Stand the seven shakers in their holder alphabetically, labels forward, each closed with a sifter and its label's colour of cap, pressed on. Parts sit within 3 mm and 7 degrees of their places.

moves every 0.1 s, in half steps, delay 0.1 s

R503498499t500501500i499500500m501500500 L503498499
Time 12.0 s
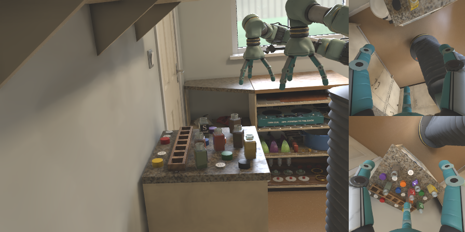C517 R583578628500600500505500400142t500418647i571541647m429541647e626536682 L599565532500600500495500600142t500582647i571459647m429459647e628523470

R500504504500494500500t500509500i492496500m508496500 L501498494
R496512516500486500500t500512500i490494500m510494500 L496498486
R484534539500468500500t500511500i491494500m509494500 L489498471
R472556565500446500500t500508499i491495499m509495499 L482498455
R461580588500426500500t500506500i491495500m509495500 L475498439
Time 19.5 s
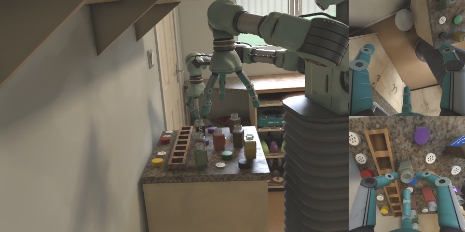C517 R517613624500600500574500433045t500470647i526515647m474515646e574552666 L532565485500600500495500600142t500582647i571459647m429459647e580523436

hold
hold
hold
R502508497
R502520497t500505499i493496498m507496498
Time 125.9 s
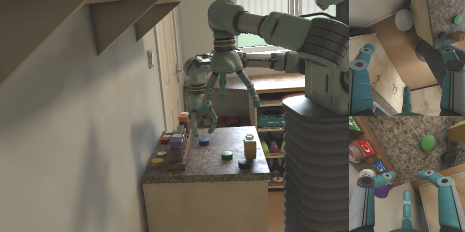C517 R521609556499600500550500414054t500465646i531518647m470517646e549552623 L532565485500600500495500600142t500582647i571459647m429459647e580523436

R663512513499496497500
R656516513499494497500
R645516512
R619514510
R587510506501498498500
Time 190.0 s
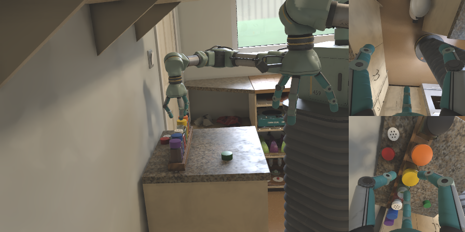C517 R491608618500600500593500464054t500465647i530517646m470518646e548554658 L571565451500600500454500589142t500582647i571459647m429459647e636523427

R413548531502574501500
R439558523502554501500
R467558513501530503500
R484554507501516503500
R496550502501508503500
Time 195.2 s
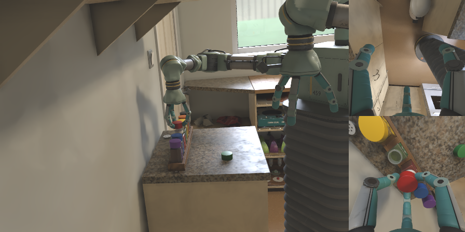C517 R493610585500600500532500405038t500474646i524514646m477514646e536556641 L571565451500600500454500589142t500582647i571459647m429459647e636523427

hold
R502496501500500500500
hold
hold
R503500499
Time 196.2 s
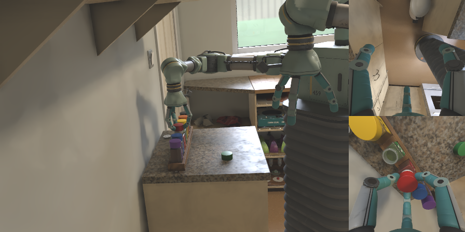C517 R493612585500600500531500405038t500474646i524514646m477514646e536557641 L571565451500600500454500589142t500582647i571459647m429459647e636523427

R504512500
R503510499
R503512499
R503512499
R503512499
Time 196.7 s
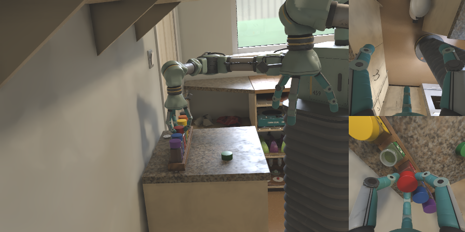C517 R493615585500600500531500405038t500474646i524514646m477514646e536559641 L571565451500600500454500589142t500582647i571459647m429459647e636523427

R503512499
R503510499
R503512499
R502514501i468481480m530482481
R502518501
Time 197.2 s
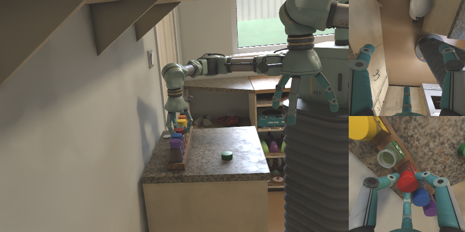C517 R493617585500600500531500405038t500474646i524514646m477514646e536560641 L571565451500600500454500589142t500582647i571459647m429459647e636523427

R502522501
R502526501
R503530502
R500500500500500500500
R501498503
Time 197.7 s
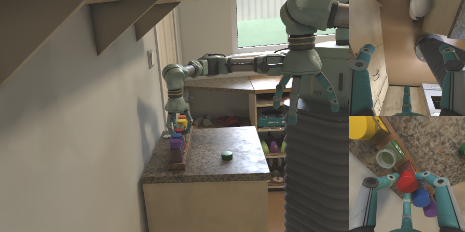C517 R493618585499600499531500405038t500473646i524513646m477513645e536560641 L572565451500600500454500589142t500582647i571459647m429459647e635523427

hold
R502500501500500500500
R503500502
hold
Rt500523489i472484484m526485485
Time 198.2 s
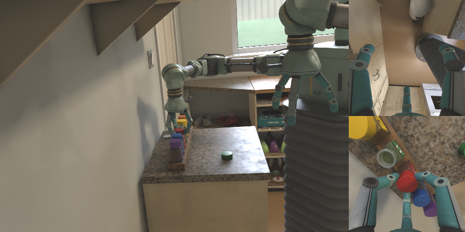C517 R493617585500600500531500405038t500473646i524513646m477513645e536560641 L571565451500600500454500589142t500582647i571459647m429459647e636523427

Rt500510496i487493495m512493495
R503500502t500499500i500500501m500500501
Rt500498500i501501500m499501500
Rt500497500i502501500m498501500
Rt500497500i503501500m497501500
Rt500495500i504502500m495502500
Rm495503500
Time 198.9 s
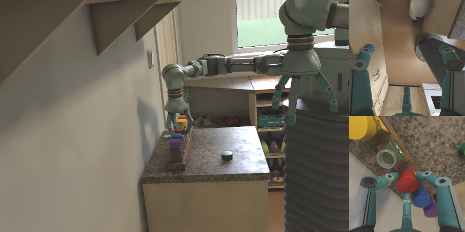C517 R493618585500600500531500405046t500469646i527515646m474515646e537560641 L571565451500600500454500589142t500582647i571459647m429459647e636523427

R503496499t500497500i502502500
Rm499501501
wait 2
R503496499
hold
R503494499
R503478499
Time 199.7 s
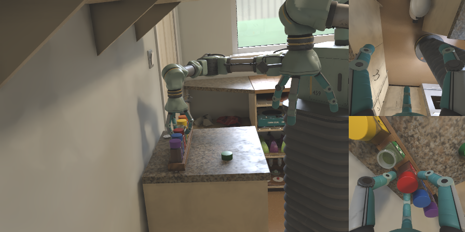C517 R493617585500600500531500405053t500465646i530517647m470517647e537560641 L571565451500600500454500589142t500582647i571459647m429459647e636523427

R502458501
R498438515500496500500
R493432537501492498500
R483446573501484498500
R474468605500476500500
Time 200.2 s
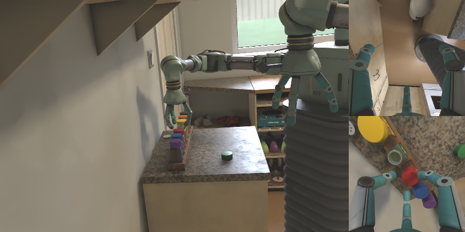C517 R491607590500600500535500406053t500465646i530517647m470517647e538555643 L571565451500600500454500589142t500582647i571459647m429459647e636523427

R468488632500470500500
R463496645500468500500
R462500651502466501500
R462504651502466501500
R464520639502468504500
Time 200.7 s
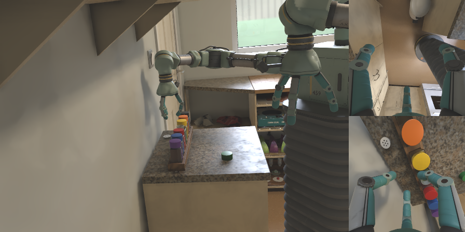C517 R483606620501600500555499417053t500465646i530517647m470517647e545554654 L571565451500600500454500589142t500582647i571459647m429459647e636523427

R469536623502472508500
R476548590503478511500
R484550560503486511500
R490548533503492511500
R495548520502496508500
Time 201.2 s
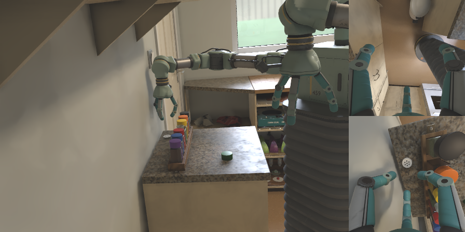C517 R477616639495600501567504426053t500465646i530517647m470517647e548558658 L571565451500600500454500589142t500582647i571459647m429459647e636523427

R500546512
R501546505500498500500
R503546502499500497500
R505548499499500495500
R505546499499500495500
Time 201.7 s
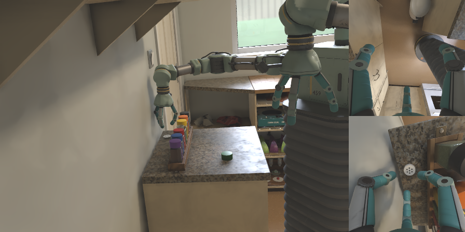C517 R476627640495600501568504427053t500465646i530517647m470517647e548562658 L571565451500600500454500589142t500582647i571459647m429459647e636523427

R505542499499500495500
R505536499500500496500
R505530499500500496500
R505520499
hold
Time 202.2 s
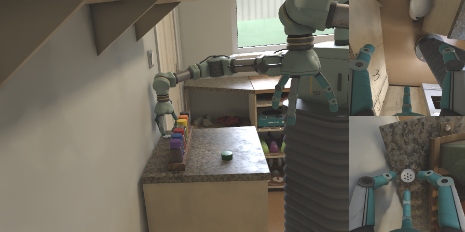C517 R477635640499600500568501427053t500465646i530517647m470517647e546565656 L571565451500600500454500589142t500582647i571459647m429459647e636523427

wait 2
R504498498500500500500t500502500i498499500m503498500
R504502498t500504500i496498500m504498500
R504506498499500497500t500504500
R504510498t500506498i492495497m509495497
R503516499t500501500i499499500m501499500
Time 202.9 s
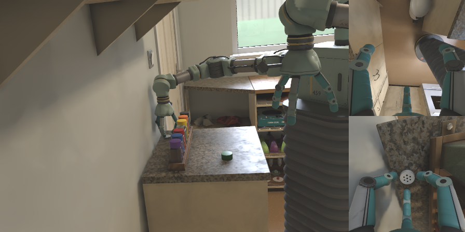C517 R477637640500600500568500427046t500469646i527516646m474515647e545565655 L571565451500600500454500589142t500582647i571459647m429459647e636523427

R503524499t500507498i491494497m510494496
R503520499t500499501i502501501m497502501
Ri503502501
Rt500496502i505503502m494504502
Rt500498501m497502501
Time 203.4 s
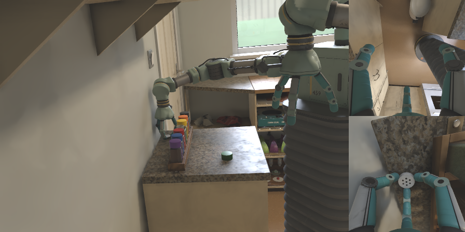C517 R477641640500600500568500427040t500471646i524514646m476514646e545567654 L571565451500600500454500589142t500582647i571459647m429459647e636523427

hold
Rt500503500i497499500m502498500
Rt500505500i496498500m503498500
R504498500m504498500
Rt500505500i496498500m504498500
Rt500502500i499499500m504498500
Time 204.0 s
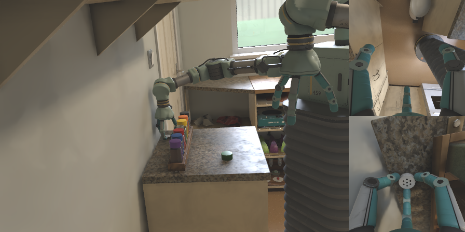C517 R477640640500600500568500427036t500474647i523513646m477513646e545567654 L571565451500600500454500589142t500582647i571459647m429459647e635523427

Rt500503499i497498499m503498499
R503496499i496498498m504498498
R503486499m503498498
R503470499
R503452499501500503500
R503438499500500507500
R502432501502500508500
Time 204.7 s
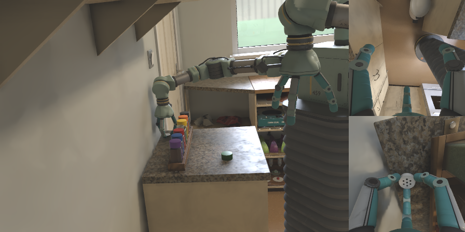C517 R477636640500600500568500427035t500475647i522513646m478513646e546565656 L571565451500600500454500589142t500582647i571459647m429459647e636523427

R501428498501500510500
R501428498502500508500
R503426495501502505500
R509416480499504497500
R520410461498510492500
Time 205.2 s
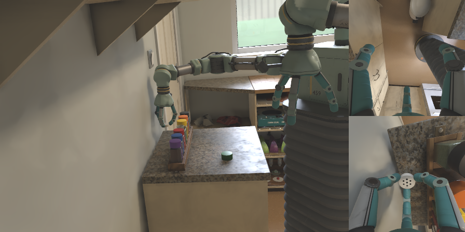C517 R476621640494600501568505427035t500475647i522513646m478513646e548559659 L571565451500600500454500589142t500582647i571459647m429459647e636523427

R535422430497516489500
R548444401499524490500e488472481
R557470376500530493500
R560488366500534496500
R561500369499534497500
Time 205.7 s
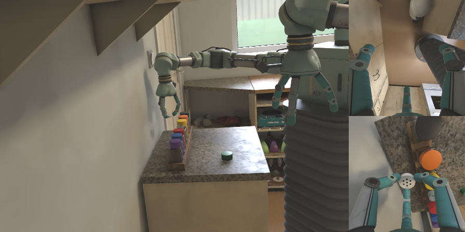C517 R485609622500600500556501417035t500475647i522513646m478513646e546555656 L571565451500600500454500589142t500582647i571459647m429459647e636523427

R555506379498530499500
R544506407498524499500
R530504436500516500500
R517500466
Ri498497499m504499499
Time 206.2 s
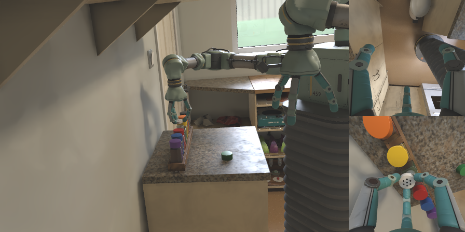C517 R494610601500600501540500408035t500475647i522513646m478513646e543556652 L571565451500600500454500589142t500582647i571459647m429459647e636523427

hold
R504498500498500499500
hold
hold
Ri496499499m502498499
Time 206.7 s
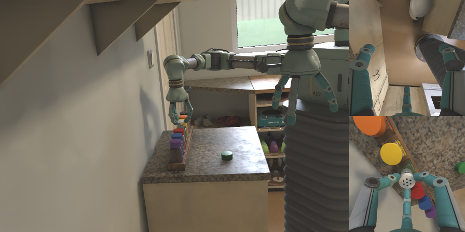C517 R495611600501600500539500408035t500475647i523512646m478513646e543556652 L571565451500600500454500589142t500582647i571459647m429459647e636523427

R502498501
R501502503499500502500
R502506504
R503510502
R504510500
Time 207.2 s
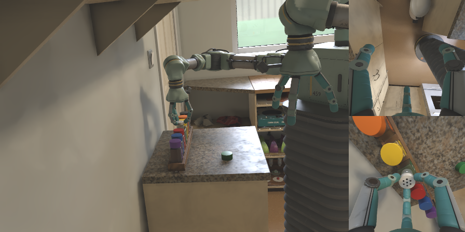C517 R495612601500600500539500408035t500475647i522513646m478513646e543557652 L571565451500600500454500589142t500582647i571459647m429459647e636523427

R503510499
R503510499
R503512499
R503512499
R503510499
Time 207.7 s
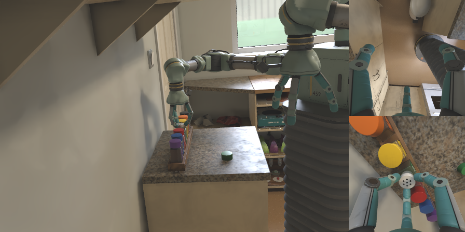C517 R495615601500600500539500408035t500475647i522513646m478513646e543558653 L571565451500600500454500589142t500582647i571459647m429459647e636523427

hold
R503500499
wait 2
Rt500502499i498499499m502500499
R503496499t500501500i499500500m501500500
Rt500499500i501501500m499501500
R503492499t500497500i502501500m497501500
R506478497t500496500i504502500m496502500
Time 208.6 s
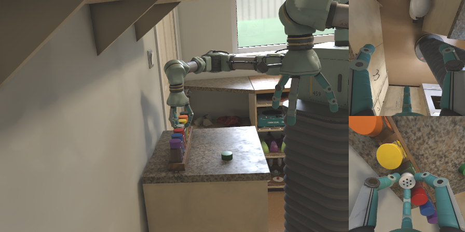C517 R495616601500600500539500408038t500474647i523514646m477514646e543558653 L571565451500600500454500589142t500582647i571459647m429459647e636523427

R512460491t500492500i506503500m493503500
R529446477t500492500i506503500m495503500
R548448461
R574472439t500498500
R594504420m499501501
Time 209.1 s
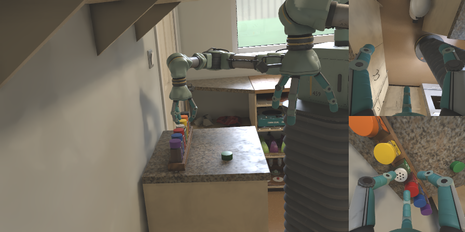C517 R501607595500600500539500408053t500465647i530517646m470517646e543555652 L571565451500600500454500589142t500582647i571459647m429459647e636523427

R607538409
R612562405
R613576403
R612580405
R606578411
